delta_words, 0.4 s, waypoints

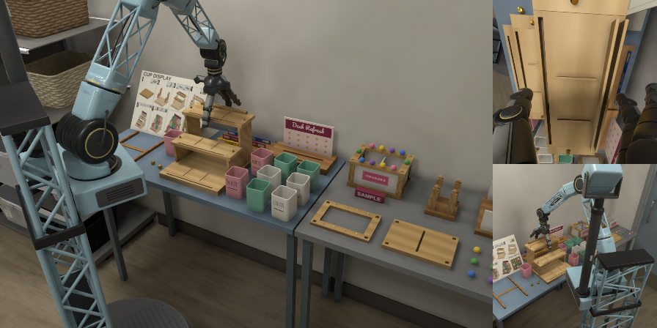R -147 798 1716, 0 100 0, 51 0 86, 152, tips 0 -91 177, 30 122 159, 0 88 178, -30 120 161. Base. Camera 1020, -2 52 85, 100 3 0

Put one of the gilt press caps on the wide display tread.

R up 25 close 8t500507500i500503498m500492500r500504496 B500500500
